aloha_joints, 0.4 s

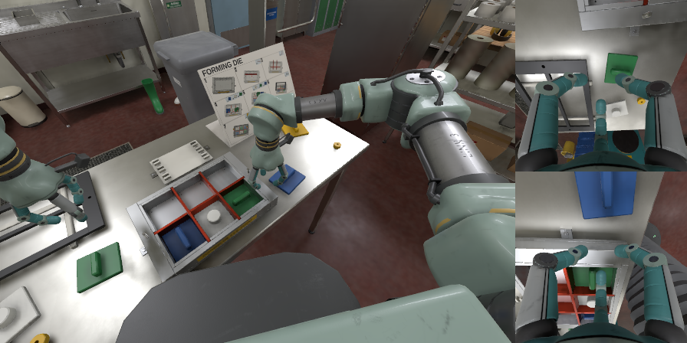R joints 91 29 -104 102 -119 91 46, 484 -119 81, -1 0 -100, -100 -1 1, 46, tips 0 -31 147, 27 16 147, -27 15 147. L joints 94 68 -91 116 -124 112 -114, 417 356 170, 0 0 -100, -59 -81 0, 47, tips 0 32 146, 27 -16 146, -27 -16 146. Torso joints 440. Base. Head -12 50. Camera 102 -14 592, 63 -13 -77, -20 -98 0
[1.645, 1.183, -1.586, 2.032, -2.163, 1.956, -1.989, 0.33, 0.000, 0.032, 0.146, 0.027, -0.016, 0.146, -0.027, -0.016, 0.146, 1.596, 0.507, -1.824, 1.783, -2.071, 1.591, 0.795, 0.33, 0.000, -0.031, 0.147, 0.027, 0.016, 0.147, -0.027, 0.015, 0.147, 0.440, 0.000, 0.000, 0.000, -0.202, 0.868]

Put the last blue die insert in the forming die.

[1.645, 1.183, -1.586, 2.031, -2.163, 1.956, -1.990, 0.33, 0.000, 0.032, 0.146, 0.027, -0.016, 0.147, -0.027, -0.016, 0.146, 1.656, 0.632, -1.920, 1.680, -1.974, 1.512, 0.067, 0.33, 0.000, -0.031, 0.147, 0.028, 0.015, 0.147, -0.027, 0.015, 0.147, 0.440, 0.000, 0.000, 0.000, -0.201, 0.868]
